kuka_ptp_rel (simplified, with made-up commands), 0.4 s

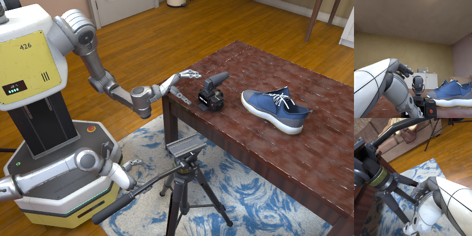R joints 36 14 -78 98 2 -49 137, 487 215 462, -10 86 -50, 93 -10 -36, 74, tips 11 6 134, 25 96 136, 7 96 136, -11 96 131. L joints -25 12 7 120 -77 -65 121, 346 566 613, 60 70 -40, 28 -65 -71, 104, tips 9 10 133, 25 -112 135, 6 -113 135, -12 -113 131. Torso joints 392. Camera 1073 -52 1331, -59 43 -68, 60 80 -2

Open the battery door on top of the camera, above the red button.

R: PTP_REL {A1 0.03, A2 0.02, A3 0.01, A4 0.16, A5 -0.01, A6 -0.14, A7 0.01}
R: GRIP(74.0)
L: PTP_REL {A1 9.95, A2 1.92, A3 0.86, A4 -13.98, A5 -13.90, A6 -6.98, A7 -1.48}
